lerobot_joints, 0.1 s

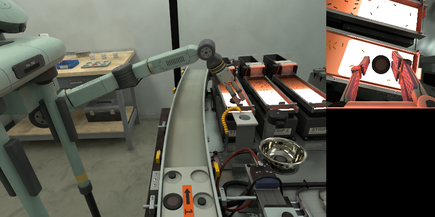R joints 61 102 81 38 95 75 -23, 345 -797 24, 1 -51 -86, -97 -20 11, 52. Torso joints 619. Camera -524 -579 444, 88 10 -47, 7 -99 -9
{"j1.pos": 60.6, "j2.pos": 102.3, "j3.pos": 80.8, "j4.pos": 38.3, "j5.pos": 95.3, "j6.pos": 75.0, "j7.pos": -23.5, "grip.pos": 43, "t1.pos": 618.9}

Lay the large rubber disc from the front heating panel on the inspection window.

{"j1.pos": 60.4, "j2.pos": 102.3, "j3.pos": 80.8, "j4.pos": 38.6, "j5.pos": 95.3, "j6.pos": 75.0, "j7.pos": -23.6, "grip.pos": 30, "t1.pos": 618.9}
